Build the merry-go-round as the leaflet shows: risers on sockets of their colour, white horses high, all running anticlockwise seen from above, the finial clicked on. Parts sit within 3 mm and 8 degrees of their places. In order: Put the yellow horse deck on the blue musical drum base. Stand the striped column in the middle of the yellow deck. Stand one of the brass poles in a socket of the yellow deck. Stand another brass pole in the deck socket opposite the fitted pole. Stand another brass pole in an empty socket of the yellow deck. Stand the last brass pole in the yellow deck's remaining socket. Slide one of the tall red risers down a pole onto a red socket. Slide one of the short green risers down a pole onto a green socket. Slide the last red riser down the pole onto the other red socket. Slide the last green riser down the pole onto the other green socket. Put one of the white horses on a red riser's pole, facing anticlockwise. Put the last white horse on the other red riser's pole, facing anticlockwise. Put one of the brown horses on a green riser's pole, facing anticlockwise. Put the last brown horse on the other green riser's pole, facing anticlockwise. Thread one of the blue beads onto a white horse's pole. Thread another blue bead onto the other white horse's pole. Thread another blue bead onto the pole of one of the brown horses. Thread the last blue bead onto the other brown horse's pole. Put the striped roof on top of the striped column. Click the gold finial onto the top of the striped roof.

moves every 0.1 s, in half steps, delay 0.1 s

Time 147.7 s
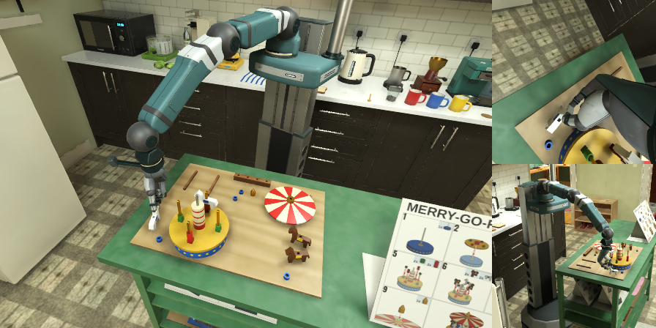C537 R437645385505584447504553585008t515529624i516559625m506544572e484540450

Ri502489497m500500497
Rm500500497
Rm500500497
hold
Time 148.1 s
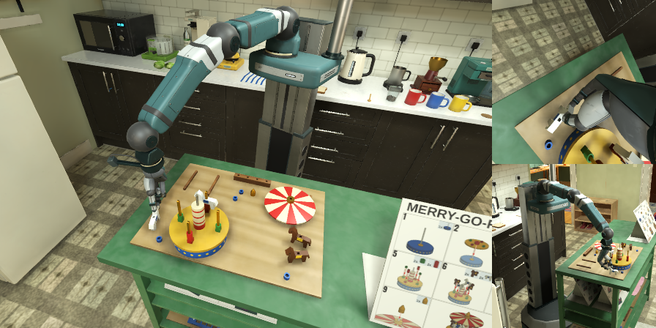C537 R437645385505584447504553585007t515530624i516560625m507544569e484540450

R500496500500496500500m500500497
R500478500498480499500
R499458497496460499500
R499444497494440498500t502512497m500500497
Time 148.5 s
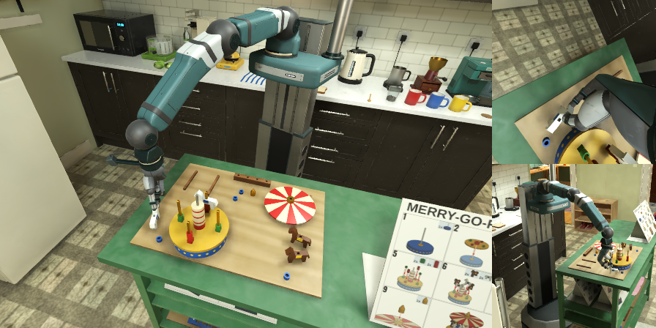C537 R437642385510584447496554584007t515530624i516560625m507544566e483538450

R501440496492426497500
R502440494492420497500
R502442494494418498500m500501499
R501440491494418498500
